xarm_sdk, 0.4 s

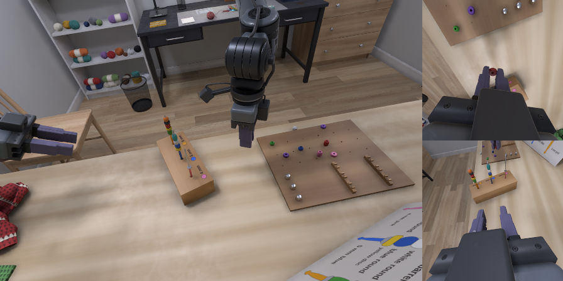R 210 -225 191, 6 85 -52, 100 -7 0, 30. L 292 178 123, 1 0 -100, 80 -59 0, 16. Base. Camera 648 17 512, -70 14 -70, 29 95 -10
right.set_servo_cartesian([210.5, -225.3, 191.1, 179.7, -58.4, 86.0])
right.set_gripper_position(276)
left.set_servo_cartesian([291.8, 177.9, 122.9, 179.8, -0.4, 53.5])
left.set_gripper_position(140)
base.move(0.0, 0.0, 0.0)

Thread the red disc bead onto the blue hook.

left.set_servo_cartesian([262.1, 104.2, 183.2, 179.8, -0.1, 36.1])
left.set_gripper_position(0)
